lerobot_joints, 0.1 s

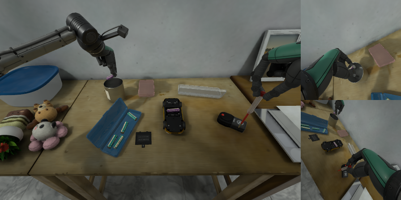R joints 89 77 -45 126 92 -79 16, 479 -230 224, 2 -1 -100, 85 52 1, 3, tips 15 38 125, 24 55 125, 7 56 125, -10 43 56, -22 42 51. L joints 106 44 -80 84 62 -71 55, 702 202 140, 3 -10 -99, -98 -19 -1, 1, tips 15 -35 124, 16 -59 126, 7 -44 65, -10 -42 57, -22 -41 52. Torso joints 123. Base. Head 5 25. Camera 222 7 420, 74 7 -66, 8 -100 -2
{"right_j1.pos": 88.8, "right_j2.pos": 77.4, "right_j3.pos": -44.7, "right_j4.pos": 125.5, "right_j5.pos": 91.6, "right_j6.pos": -78.7, "right_j7.pos": 16.2, "right_grip.pos": 3, "right_thumb_x.pos": 14.8, "right_thumb_y.pos": 38.3, "right_thumb_z.pos": 124.6, "right_index_x.pos": 23.9, "right_index_y.pos": 55.5, "right_index_z.pos": 125.3, "right_middle_x.pos": 6.5, "right_middle_y.pos": 56.4, "right_middle_z.pos": 125.3, "right_ring_x.pos": -10.3, "right_ring_y.pos": 42.7, "right_ring_z.pos": 56.2, "right_little_x.pos": -21.9, "right_little_y.pos": 41.9, "right_little_z.pos": 51.3, "left_j1.pos": 105.8, "left_j2.pos": 44.0, "left_j3.pos": -80.4, "left_j4.pos": 84.3, "left_j5.pos": 62.0, "left_j6.pos": -71.2, "left_j7.pos": 55.5, "left_grip.pos": 1, "left_thumb_x.pos": 15.2, "left_thumb_y.pos": -35.5, "left_thumb_z.pos": 124.4, "left_index_x.pos": 15.7, "left_index_y.pos": -58.8, "left_index_z.pos": 125.5, "left_middle_x.pos": 6.8, "left_middle_y.pos": -44.4, "left_middle_z.pos": 64.8, "left_ring_x.pos": -9.7, "left_ring_y.pos": -41.7, "left_ring_z.pos": 57.3, "left_little_x.pos": -21.8, "left_little_y.pos": -41.1, "left_little_z.pos": 51.7, "t1.pos": 123.0, "forward.pos": 0.0, "left.pos": 0.0, "turn_left.pos": 0.0, "pan.pos": 4.6, "tilt.pos": 24.6}

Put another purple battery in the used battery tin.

{"right_j1.pos": 88.8, "right_j2.pos": 77.4, "right_j3.pos": -44.7, "right_j4.pos": 125.5, "right_j5.pos": 91.6, "right_j6.pos": -78.7, "right_j7.pos": 16.2, "right_grip.pos": 0, "right_thumb_x.pos": 16.3, "right_thumb_y.pos": 50.2, "right_thumb_z.pos": 120.7, "right_index_x.pos": 22.2, "right_index_y.pos": 48.8, "right_index_z.pos": 122.8, "right_middle_x.pos": 6.3, "right_middle_y.pos": 51.7, "right_middle_z.pos": 123.3, "right_ring_x.pos": -10.6, "right_ring_y.pos": 42.2, "right_ring_z.pos": 55.7, "right_little_x.pos": -21.2, "right_little_y.pos": 41.0, "right_little_z.pos": 52.0, "left_j1.pos": 104.7, "left_j2.pos": 44.1, "left_j3.pos": -80.7, "left_j4.pos": 84.5, "left_j5.pos": 61.0, "left_j6.pos": -70.2, "left_j7.pos": 56.1, "left_grip.pos": 0, "left_thumb_x.pos": 15.7, "left_thumb_y.pos": -42.7, "left_thumb_z.pos": 122.4, "left_index_x.pos": 16.7, "left_index_y.pos": -51.9, "left_index_z.pos": 123.3, "left_middle_x.pos": 6.7, "left_middle_y.pos": -44.3, "left_middle_z.pos": 64.7, "left_ring_x.pos": -9.9, "left_ring_y.pos": -41.1, "left_ring_z.pos": 57.8, "left_little_x.pos": -21.2, "left_little_y.pos": -40.3, "left_little_z.pos": 52.3, "t1.pos": 123.0, "forward.pos": 0.0, "left.pos": 0.1, "turn_left.pos": 0.0, "pan.pos": 4.5, "tilt.pos": 24.6}
